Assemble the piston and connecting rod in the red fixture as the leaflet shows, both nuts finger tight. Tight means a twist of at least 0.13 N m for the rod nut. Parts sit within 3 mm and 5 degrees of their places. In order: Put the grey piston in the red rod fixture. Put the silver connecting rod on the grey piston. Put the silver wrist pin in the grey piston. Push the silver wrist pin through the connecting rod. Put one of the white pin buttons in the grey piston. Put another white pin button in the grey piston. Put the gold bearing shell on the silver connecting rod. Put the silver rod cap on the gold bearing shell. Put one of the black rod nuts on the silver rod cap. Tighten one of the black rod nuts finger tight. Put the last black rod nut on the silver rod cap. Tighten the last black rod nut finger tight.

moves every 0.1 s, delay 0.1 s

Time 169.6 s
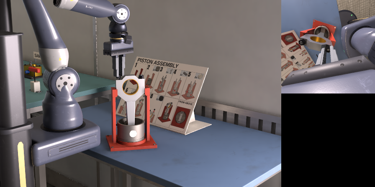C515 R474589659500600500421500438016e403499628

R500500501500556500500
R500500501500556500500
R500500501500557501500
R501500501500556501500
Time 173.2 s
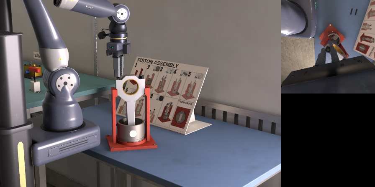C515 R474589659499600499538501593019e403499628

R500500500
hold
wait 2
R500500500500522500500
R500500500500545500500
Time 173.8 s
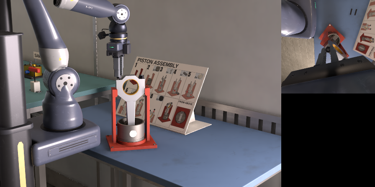C515 R474589659499600500538500593016e403499628

R501500500500553500500
R501500500499554501500
R500500500499554501500
R500500499500553501500
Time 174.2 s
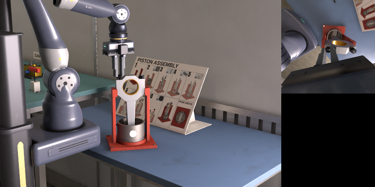C515 R474589659500600500590500544016e403499628

R500500499500554500500
R500500500500554501500
R500500500500553501500
R500500500500552501500
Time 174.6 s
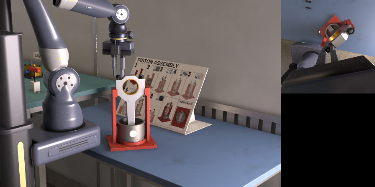C515 R474589659500600500593500465016e403499628

R500500500500553501500
R500500500500554501500
R499500500500554501500
R499500500500554501500
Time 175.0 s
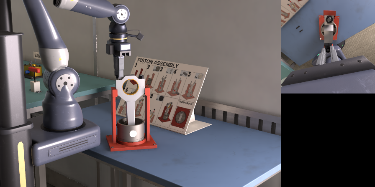C515 R474589659500600500540500409016e403499628

R499500500500554501500
R499500500500554501500
R499500500500553501500
R499500501500554501500
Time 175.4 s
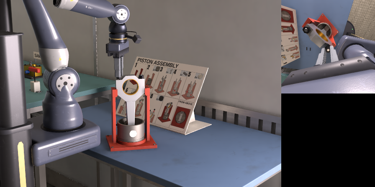C515 R474590659500600500462500408016e403499628

R500500501500554501500
R500500501500554501500
R500500501500554500500
R500500501500554500500
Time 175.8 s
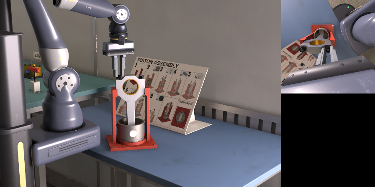C515 R474590659500600500407500463016e403499628

R500500501500553501500
R500500501500555501500
R501500501500554500500
R501500501500549500510
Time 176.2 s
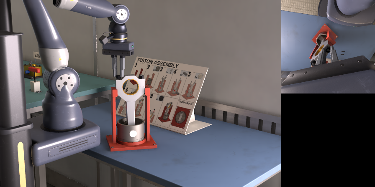C515 R474590659500600499410500543016e403499628

R501500501500531500504
R500500501500507500507
R500498500500478500500
R500497500500454500500
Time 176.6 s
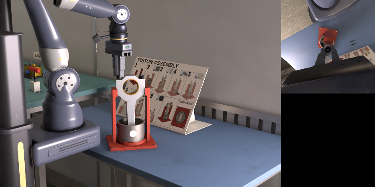C515 R474590659500600500438500578023e403499628

R501498500500443500500
R501499500500442500500
R501500500501443500500
R500500500501443500500
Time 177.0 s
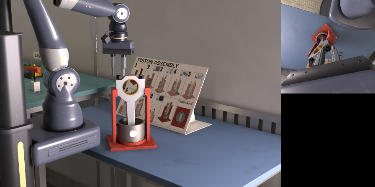C515 R474589659500600499401500512023e403499628

R500500499500443500500
R501500499500442499500
R501500500500441500500
R500500500500443500500
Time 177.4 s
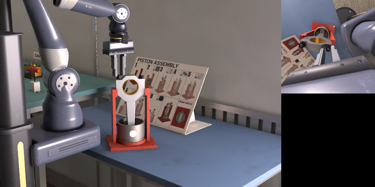C515 R474589659500600500427500432023e402499628

R501500500500443500500
R500500500501441500500
R500500500500442500500
R500500499500443500500
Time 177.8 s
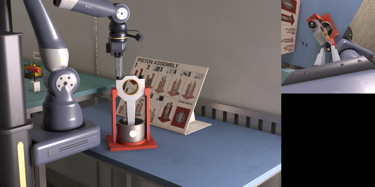C515 R474589659500600500505500400023e403499628

R501500499500441500500
R501500500500441500500
R501500500500443500500
R500499500501442500500
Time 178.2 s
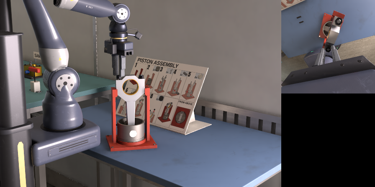C515 R474589659499600500579500439023e403499628

R500499500501442500500
R501500500500442499500
R501501499500443499500
R500500499500442500500
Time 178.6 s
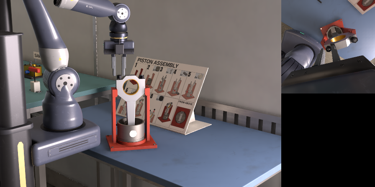C515 R474589659499600500598501522023e403499628

R500500500500442500500
R501501500500446500496
R501501500500467500500
R500501500500489500500
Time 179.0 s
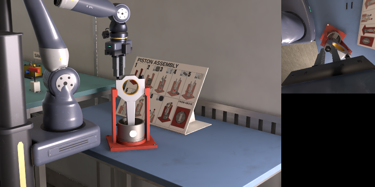C515 R474589659499600499548501588023e403499628

hold
R500500500500500500481
hold
hold
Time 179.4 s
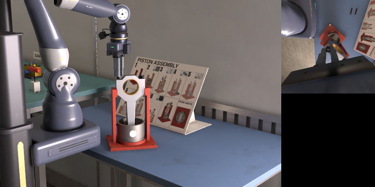C515 R474589659499600499539501592017e403499628

hold
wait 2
R501500500500524500500
R501500500500548500500
R500500500500558500500
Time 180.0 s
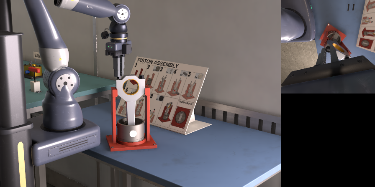C515 R474589659499600499560501580016e404499628

R500500499500558500500
R500500499500558500500
R501500500500558500500
R501500500500558501500
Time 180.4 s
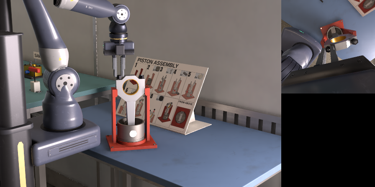C515 R474589659500600500600500506016e403499628

R500500500500558501500
R500500500499559501500
R500500500499558501500
R500500500500558501500
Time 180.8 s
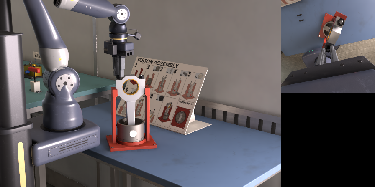C515 R474589659500600500569500427016e403499628

R500500499500558500500
R500500500500557500500
R501500500500558500500
R501500500500557501500
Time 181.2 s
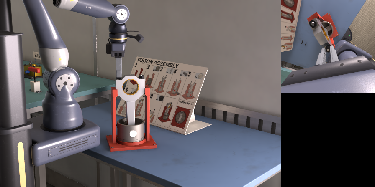C515 R474590659500600500489500401016e403499628

R500500500500558501500
R500500500500557500500
R500500500500558500500
R500500500500558501500
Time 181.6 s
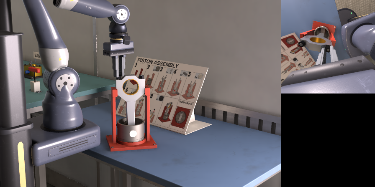C515 R474590659500600500417500444016e403499628

R500500500500558501500
R500500500499558501500
R500500500499559501500
R500500500500557500500
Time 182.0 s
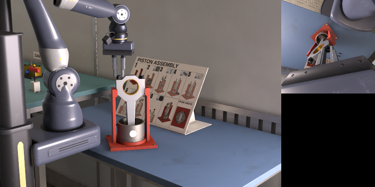C515 R474590659500600499404500528016e403499628

R500500500500554500510
R501500500500533500504
R501499500500508500505
R500498500500478500500
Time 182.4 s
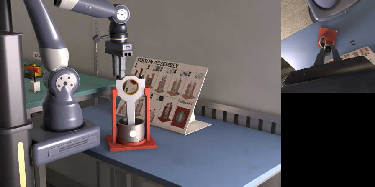C515 R474590659500600500438500579021e403499628

R500497500500454500500
R501498500500444500500
R501499500500442500500
R500500500500442500500
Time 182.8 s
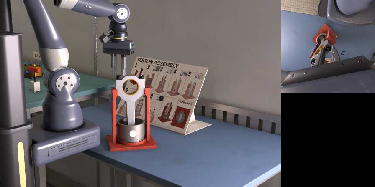C515 R474589659500600499403500523024e403499628

R500500500501442500500
R501500500501442500500
R501500500500443500500
R500500500500442499500
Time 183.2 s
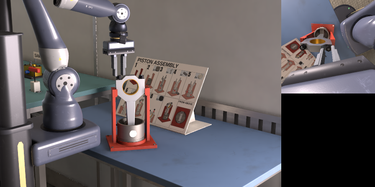C515 R474589659500600500419500441024e403499628

R500500500500442499500
R500500499500442500500
R501500499500441500500
R501500500500443500500
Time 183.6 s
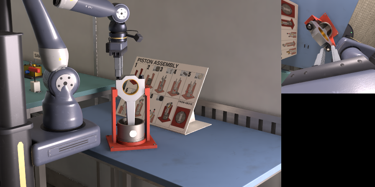C515 R474589659500600500495500400024e402499628

R500500500500443500500
R500500500500441500500
R500500500500442500500
R501500500500443500500
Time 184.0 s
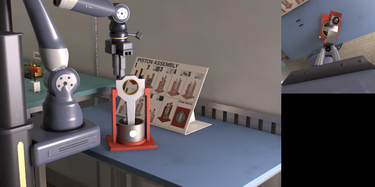C515 R474589659500600500573500432024e403499628

R501500500500443500500
R500500499500442500500
R500500499500442500500
R501500500500442500500
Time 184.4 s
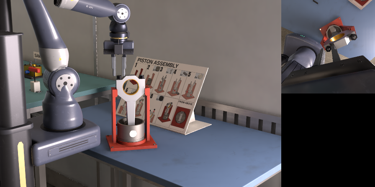C515 R474589659499600500599501511024e403499628

R501500500501442500500
R500501500501442500500
R500501500500446499496
R501501500500466499500
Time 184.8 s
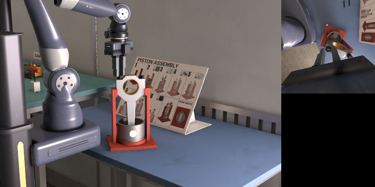C515 R474589659499600500556501583023e403499629

R501501500500488500480
hold
R500500500500500500500
hold
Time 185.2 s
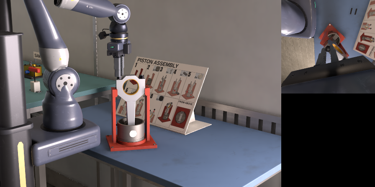C515 R474589659499600499538501593016e403499629

hold
hold
R500500500500523500500
R500500500500545500500
R500500500500552501500
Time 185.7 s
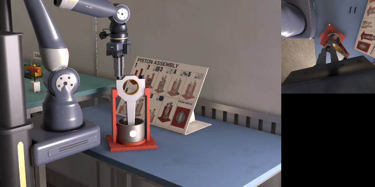C515 R474589659500600499550501587016e403499628

R501500500500553501500
R501500500500554501500
R500500500500554500500
R500500500500553500500
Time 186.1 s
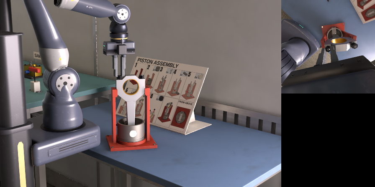C515 R474589659499600500597501524016e403499629

R500500500500553501500
R501500500500553501500
R500500500500553501500
R500500500500555501500
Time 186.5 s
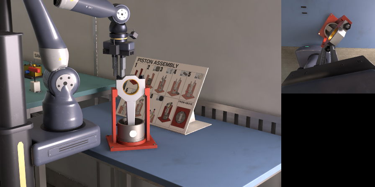C515 R474589659500600500585500448016e403499628

R500500500500554501500
R501500500500554501500
R501500500500554500500
R500500500500554500500
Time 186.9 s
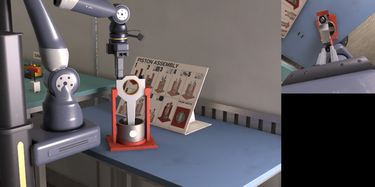C515 R474589659500600500521500402016e403499629

R501500500500553500500
R501500500500553500500
R500500500500553500500
R500500500500554500500
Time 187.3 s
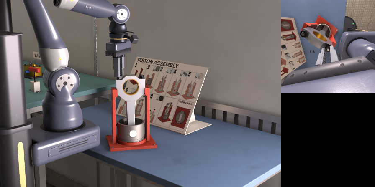C515 R474589659500600500444500417016e403499628

R501500499500553501500
R501500500500554501500
R500500500500553500500
R500500500500554500500
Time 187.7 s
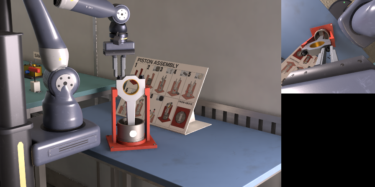C515 R474589659500600500401500483016e403499628

R500500500500554501500
R501500500500554501500
R500500500500550501510
R500500500500532500504
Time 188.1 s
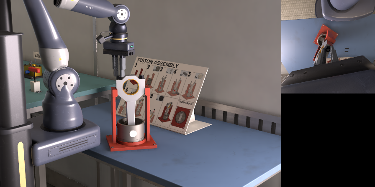C515 R474590659500600500419500559016e403499628

R500500499500507500504
R500499499500477500500
R501497500500454500500
R501498500500444500500
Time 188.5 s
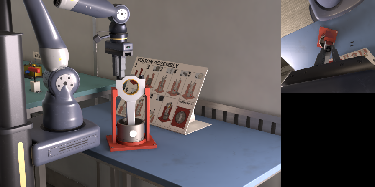C515 R474589659500600500428500569024e403499628

R500499500500443500500
R500500500500443500500
R501500500500442500500
R501500500500443500500
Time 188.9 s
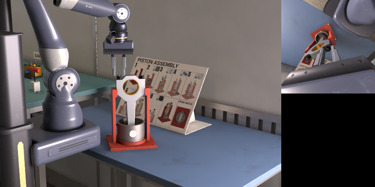C515 R474589659500600499400500491024e403499628

R500500500501442500500
R500500500501442500500
R500500500500442499500
R501500500500441499500
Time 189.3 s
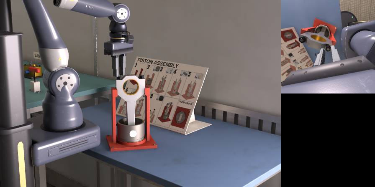C515 R474589659500600500442500418024e403499628

R500500500500442500500
R500500500500442500500
R500500499500442500500
R501500499500442500500
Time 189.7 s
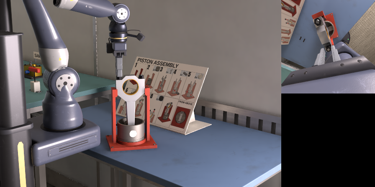C515 R474589659500600500526500403024e403499628

R501500500500442500500
R500500500500442500500
R500500500500443500500
R501500500500443500500
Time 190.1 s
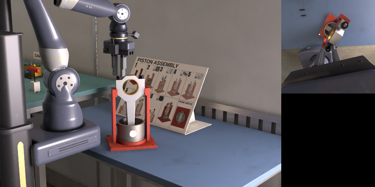C515 R474589659499600500591501458024e403499629

R501500500500441500500
R500500499500441500500
R500500499501442499500
R500501500501442499500
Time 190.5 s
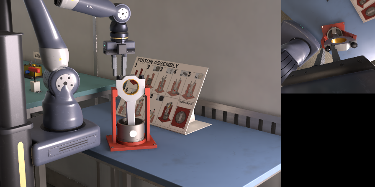C515 R474589659499600499591502542024e404499629

R500502500500447500496
R501502500500466500500
R501501500500488500481
hold
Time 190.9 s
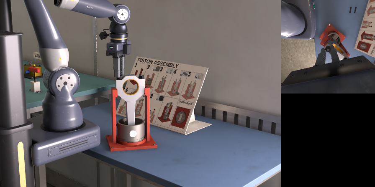C515 R474590659499600499540501592020e404499629

hold
hold
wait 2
R500500500500524500500
R500500500500548500500
